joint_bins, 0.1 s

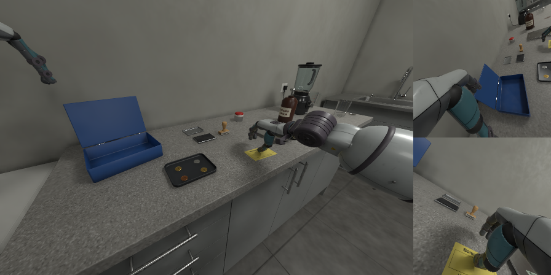R joints 114 47 -72 107 -128 44 -144, 864 -62 946, 37 24 -90, 75 49 44, 49, tips 21 23 153, 30 93 155, 6 93 154. L joints 41 90 47 106 94 -104 16, 507 583 1229, 0 0 -100, -100 0 0, 119, tips 21 14 152, 30 -130 154, 6 -130 154. Torso joints 275. Head 14 27. Camera 268 23 1254, 86 22 -45, 25 -97 0

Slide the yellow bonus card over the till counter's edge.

128 129 128 128 128 128 128 115 127 127 129 128 128 128 128 128 128 128 128 128 128 128 128 128 255 128 128 128 128 128 128 128 128 128 128 128 128
